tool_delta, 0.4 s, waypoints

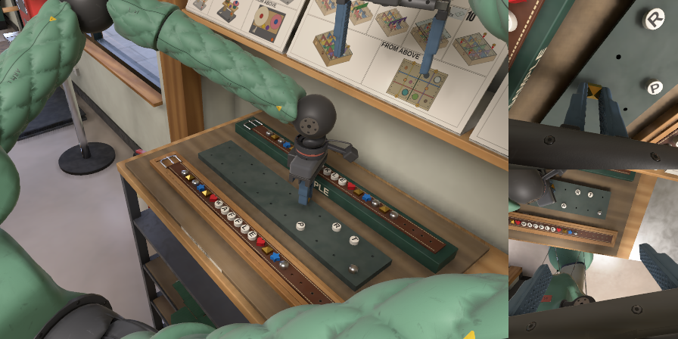R 179 223 572, 0 100 0, 88 0 -47, 110. L 124 629 749, 0 100 0, -46 1 -89, 16. Camera 683, 1 59 80, 100 -1 0

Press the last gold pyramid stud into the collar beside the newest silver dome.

R500500500500500500500 L512545474500500513484
